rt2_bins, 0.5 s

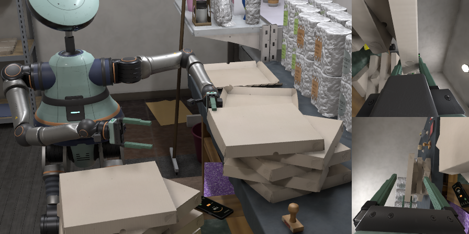R 540 266 186, 42 91 0, 1 0 -100, 76. L 403 520 183, 99 -11 1, -1 1 100, 39. Camera 2247 164 979, -91 11 -39, 13 99 -3

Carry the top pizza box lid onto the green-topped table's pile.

0 141 151 127 128 128 128 13 98 106 128 128 127 74 156
